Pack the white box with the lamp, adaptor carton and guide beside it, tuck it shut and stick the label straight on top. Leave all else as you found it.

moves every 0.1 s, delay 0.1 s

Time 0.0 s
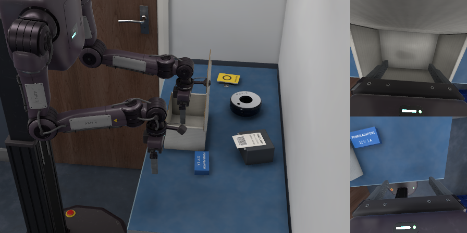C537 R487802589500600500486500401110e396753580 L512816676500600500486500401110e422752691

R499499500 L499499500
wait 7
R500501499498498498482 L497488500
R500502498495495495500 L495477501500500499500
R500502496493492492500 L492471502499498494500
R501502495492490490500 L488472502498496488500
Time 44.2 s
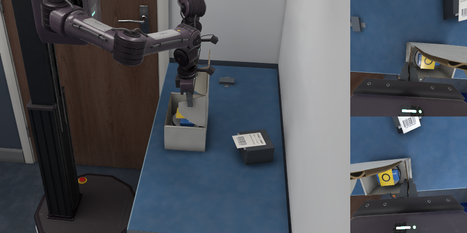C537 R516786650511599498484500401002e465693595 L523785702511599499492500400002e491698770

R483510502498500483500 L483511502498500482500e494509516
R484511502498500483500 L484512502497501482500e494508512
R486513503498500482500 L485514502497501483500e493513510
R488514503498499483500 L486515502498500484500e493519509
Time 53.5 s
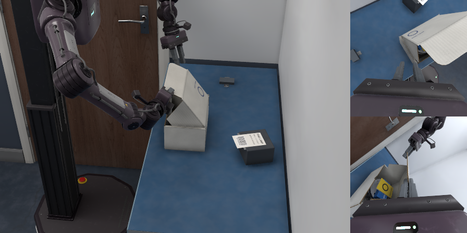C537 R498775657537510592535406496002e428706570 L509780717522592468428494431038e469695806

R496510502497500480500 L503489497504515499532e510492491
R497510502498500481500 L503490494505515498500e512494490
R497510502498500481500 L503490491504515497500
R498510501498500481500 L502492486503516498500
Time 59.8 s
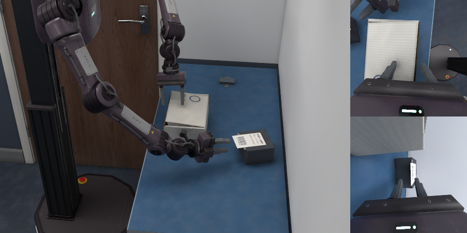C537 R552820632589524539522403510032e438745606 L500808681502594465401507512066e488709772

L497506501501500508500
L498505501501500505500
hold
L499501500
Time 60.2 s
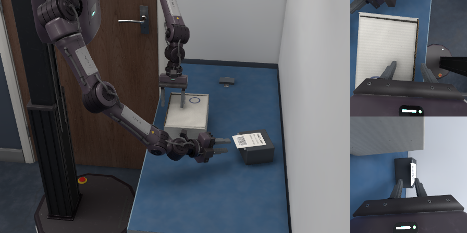C537 R553820632589524539522403510032e438745606 L499810681495594466401499512066e488710770

L500496502500500500466
R499499501 L502488506
L506476510
L508466514e501479515
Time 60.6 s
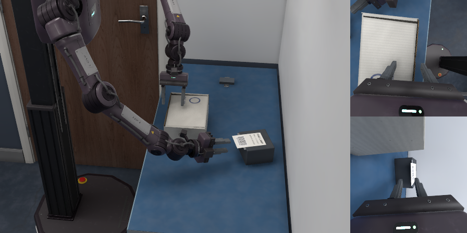C537 R553820632589524539522403510032e438745606 L501803684495594466401499511066e488708773

L508466514e501478514
L506473511
L503483507
L501492503
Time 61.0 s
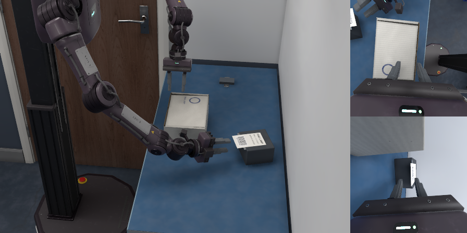C537 R553820632589524539522403510032e438745606 L504793688495594466401499512032e488700778

hold
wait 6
R499498501 L499500500
hold
hold
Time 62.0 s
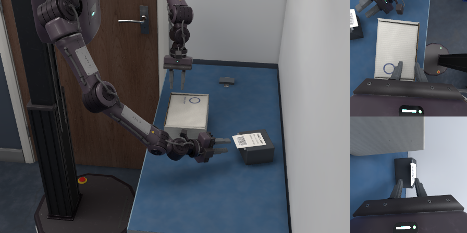C537 R553820632589524539522403510032e438745606 L504793688495594466401499512032e488700778

hold
R504498503
R510498506500501500500
R515498509
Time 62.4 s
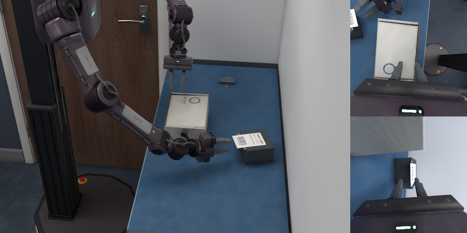C537 R555820633589524538522403509032e440745609 L504793688495594466401499512032e488700778

R518499510
R515498508
R510498506
L498499500
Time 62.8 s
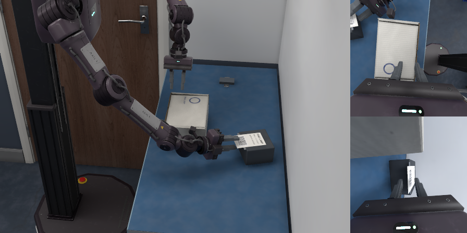C537 R562820636589524538522403509032e447745618 L504793688495594466401499512032e488700778

hold
R498498499
R498498500500500500468
hold
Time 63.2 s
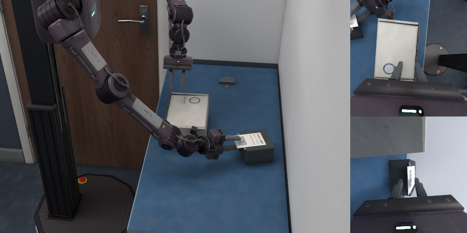C537 R562820636589524538522403509032e448745619 L504793688495594466401499512032e488700778

hold
hold
hold
hold
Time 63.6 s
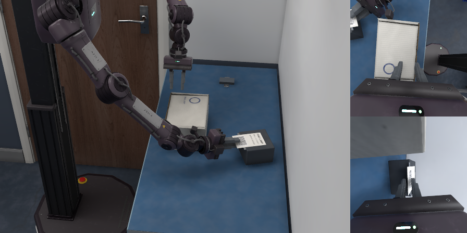C537 R562820637589524538522403509003e447745619 L504793688495594466401499512032e488700778

hold
hold
R498502500 L501500501500499500500
R498496500 L502500501500496500500
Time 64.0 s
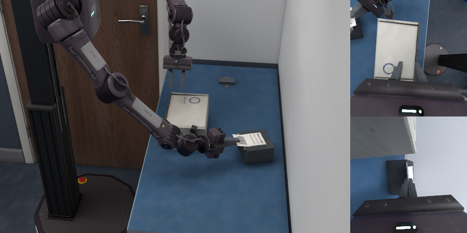C537 R563819637590522538521403508000e447745619 L504793688495594466401499511032e488700778

R497486500 L505499502500492500500
R496471500 L507498504501487500500
R493460501 L509498505501483499500
R488453503e486478457 L509499505501482499500
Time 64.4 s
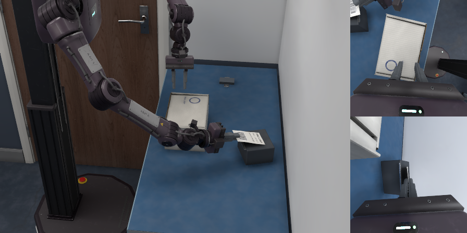C537 R561806636589525537523403509000e441741601 L508793689503594467401499489032e487701780

R483452508500501499500e485478462 L510499505501482499500
R473466518501503498500 L513499505501482499500
R462484527501504497500 L513499505501482500500
R457495532501505496500 L512499505500481500500
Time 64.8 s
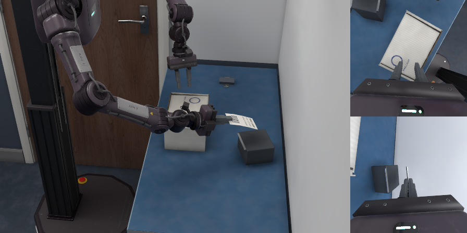C537 R547794644592522533521402508000e432735589 L514792691512595471408500462032e486703780

R457499533501506496500 L512499505500481499500
R457501533501507496500 L512500505501482500500e502501495
R457501532501507496500 L512499503500482500500e503500493
R456502532501506496500 L512498503500482499500
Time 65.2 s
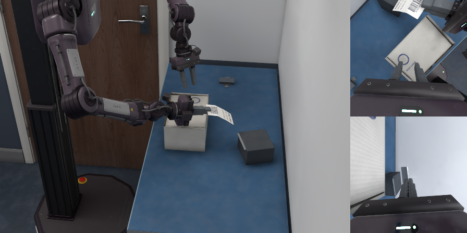C537 R531794657595518524517402505000e423742592 L519792693519595475420500440032e487703779

R457502531501506496500 L511498503500482499500
R456502531501507497500 L510498503500482500500
R458501530501506497500e486519526 L509498504499482500500
R466500525501505497500e490515523 L507499503499485500500
